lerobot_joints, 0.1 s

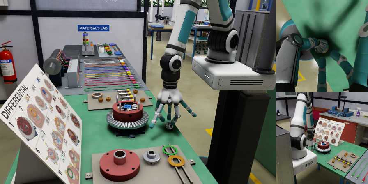R joints -36 25 134 13 20 91, 351 233 40, -3 7 -100, 39 -92 -8, 37, tips 0 -26 146, 110 -36 131, 16 22 147, -15 22 147, -111 -36 131. Torso joints 693. Base. Camera 565 1079 513, -8 -92 -37, -100 8 2
{"j1.pos": -35.6, "j2.pos": 25.2, "j3.pos": 133.8, "j4.pos": 12.8, "j5.pos": 20.3, "j6.pos": 90.9, "grip.pos": 23, "thumb_x.pos": 0.0, "thumb_y.pos": -26.1, "thumb_z.pos": 146.2, "index_x.pos": 110.5, "index_y.pos": -35.7, "index_z.pos": 131.5, "middle_x.pos": 15.9, "middle_y.pos": 21.5, "middle_z.pos": 146.6, "ring_x.pos": -15.5, "ring_y.pos": 21.9, "ring_z.pos": 146.6, "little_x.pos": -110.9, "little_y.pos": -36.2, "little_z.pos": 131.0, "t1.pos": 693.3, "forward.pos": 0.0, "left.pos": 0.0, "turn_left.pos": 0.0}

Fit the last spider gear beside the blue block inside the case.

{"j1.pos": -29.9, "j2.pos": 25.7, "j3.pos": 134.5, "j4.pos": 33.8, "j5.pos": 22.1, "j6.pos": 65.4, "grip.pos": 24, "thumb_x.pos": 0.0, "thumb_y.pos": -27.1, "thumb_z.pos": 146.5, "index_x.pos": 113.2, "index_y.pos": -36.3, "index_z.pos": 128.8, "middle_x.pos": 16.0, "middle_y.pos": 21.6, "middle_z.pos": 147.0, "ring_x.pos": -15.6, "ring_y.pos": 22.5, "ring_z.pos": 147.0, "little_x.pos": -112.9, "little_y.pos": -36.2, "little_z.pos": 129.0, "t1.pos": 693.3, "forward.pos": -0.1, "left.pos": 0.2, "turn_left.pos": 0.0}
